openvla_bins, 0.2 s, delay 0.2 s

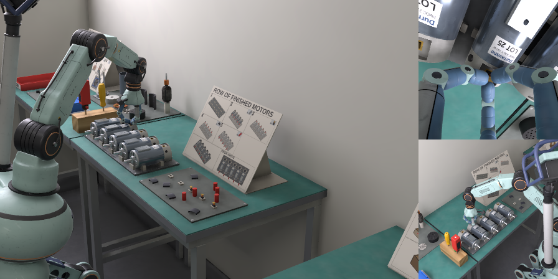R -325 -68 2502, -10 93 36, -52 -36 78, 5, tips 0 -9 133, 11 6 133, -9 5 133. Base. Camera 1722, 0 -93 -36

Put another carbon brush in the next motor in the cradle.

128 126 127 128 128 128 22 128 124 129 132 130 128 124 130 128 128 128 128
